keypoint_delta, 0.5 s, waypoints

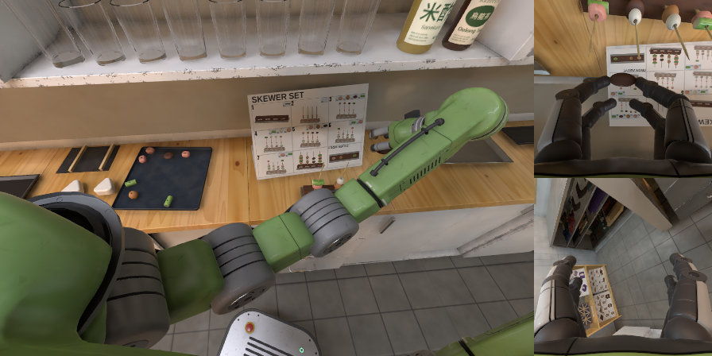R 638 563 -108, 43 66 -62, -70 67 24, 126, tips 18 -74 147, 18 74 147, -18 74 147, -18 -74 147. L 326 430 457, -7 80 60, -100 -2 -9, 33, tips 18 23 147, 18 -25 147, -18 -17 145, -18 18 145. Base. Head 19 52. Camera 663, 0 79 61, 100 0 0

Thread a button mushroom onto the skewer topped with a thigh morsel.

R499499499500501502500501503t500500500i500500500m500500500r500500500 L544499488526505499499503491t500494498i500509498m500500500r500500500 B500500500 E500500
